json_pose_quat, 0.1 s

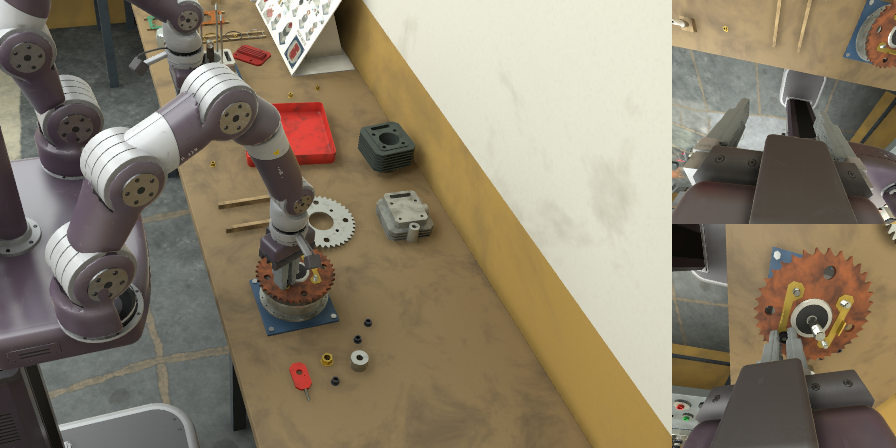R 398 -72 111, -1 1 -100, 92 39 0, 12. L 279 220 307, 1 0 -100, 0 -100 0, 94. Base. Camera 87 -997 1199, 29 66 -69, 94 -32 9
{"right": {"position": [0.398, -0.072, 0.111], "rotation": [0.006, -0.550, -0.835, -0.001], "gripper": 0.012}, "left": {"position": [0.279, 0.220, 0.307], "rotation": [0.001, -1.000, 0.000, -0.003], "gripper": 0.094}, "base": [0.000, 0.000, 0.000]}

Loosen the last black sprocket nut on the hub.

{"right": {"position": [0.398, -0.074, 0.112], "rotation": [0.003, -0.336, -0.942, 0.002], "gripper": 0.000}}
